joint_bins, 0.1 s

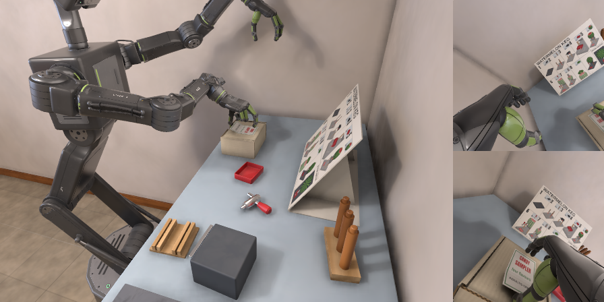R joints 74 -3 -86 76 22 -93 93, 573 83 99, 25 -4 -97, 93 -27 25, 81, tips 14 -10 121, 24 86 126, 7 86 125, -10 40 64, -22 39 59. L joints 99 24 -47 52 60 -93 4, 652 225 401, 3 0 -100, -96 27 -2, 65, tips 15 -8 124, 21 -88 126, 4 -88 125, -12 -89 121, -28 -96 107. Torso joints 448. Base. Camera 615 -916 571, -11 85 -51, 99 9 -5

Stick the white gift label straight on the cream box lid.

131 127 128 123 138 130 125 209 129 130 128 128 128 128 128 128 128 128 128 129 128 128 128 128 128 128 128 128 128 128 171 128 128 128 128 128 128 128 128 128 128 128 128 128 128 128 128 128 128 128
